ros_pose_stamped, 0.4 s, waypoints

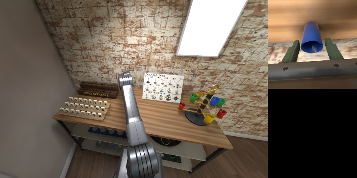R 873 216 839, 41 -1 -91, 0 100 -1, 57. Base. Head 9 36. Camera -80 15 1487, 80 12 -58, 15 -99 0
pose: {position: {x: 0.8732, y: 0.2158, z: 0.8390}, orientation: {x: 0.001, y: 0.978, z: -0.003, w: 0.207}}
gripper: {position: 0.0575}
base: {forward: 0.0000, left: 0.0000, turn_left: 0.000}
head: {pan: 0.149, tilt: 0.620}

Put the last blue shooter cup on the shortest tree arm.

pose: {position: {x: 0.8724, y: 0.2154, z: 0.8447}, orientation: {x: 0.001, y: 0.978, z: -0.003, w: 0.207}}
gripper: {position: 0.0409}
base: {forward: 0.0000, left: 0.0001, turn_left: 0.000}
